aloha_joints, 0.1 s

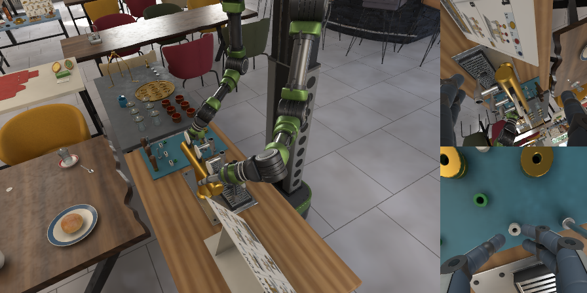R joints -25 -9 87 -35 -54 -118, 422 -120 29, -1 0 -100, -92 38 1, 21, tips 0 -20 145, 12 18 147, -12 19 147. L joints 34 22 83 65 -91 133, 583 360 293, 7 -54 -84, 83 -44 35, 126, tips 0 75 146, 12 -74 147, -12 -74 147. Torso joints 755. Base. Camera 893 893 1003, -39 -65 -66, -82 57 -8
[0.595, 0.383, 1.455, 1.127, -1.588, 2.325, 1.00, 0.000, 0.075, 0.146, 0.012, -0.074, 0.147, -0.012, -0.074, 0.147, -0.429, -0.162, 1.525, -0.612, -0.947, -2.062, 0.17, 0.000, -0.020, 0.145, 0.012, 0.018, 0.147, -0.012, 0.019, 0.147, 0.755, 0.000, 0.000, 0.000]

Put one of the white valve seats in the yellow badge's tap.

[0.595, 0.383, 1.455, 1.127, -1.588, 2.325, 1.00, 0.000, 0.075, 0.145, 0.012, -0.074, 0.147, -0.012, -0.074, 0.147, -0.427, -0.148, 1.454, -0.640, -0.894, -2.018, 0.17, 0.000, -0.019, 0.145, 0.012, 0.019, 0.146, -0.012, 0.018, 0.147, 0.755, 0.000, 0.000, 0.000]
